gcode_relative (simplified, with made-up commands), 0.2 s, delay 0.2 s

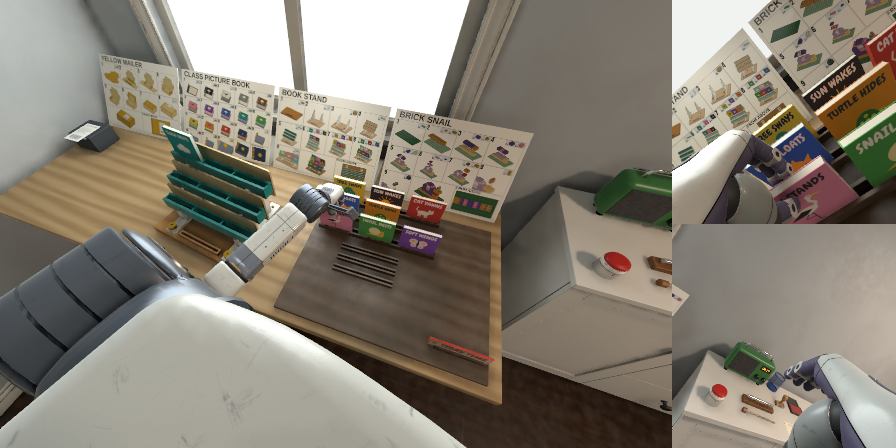R 501 -405 380, 53 0 -85, 85 0 53, 96, tips 15 -12 123, 21 106 124, 4 106 125, -13 107 122, -28 104 102. L 553 374 107, 18 5 -98, -94 -28 -19, 7, tips 15 -35 124, 24 -57 125, 7 -56 125, -10 -40 61, -21 -40 55. Base. Head 37 52. Camera 110 45 753, 49 36 -79, 60 -80 0

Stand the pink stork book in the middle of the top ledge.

T2 G91 G1 X0.2 Y2.5 Z30.5 A0.0 B0.0 C0.0 S0.0
T2 M100 (ring) 0.1 -0.6 -1.2
T2 M100 (little) -0.1 -0.7 -1.1
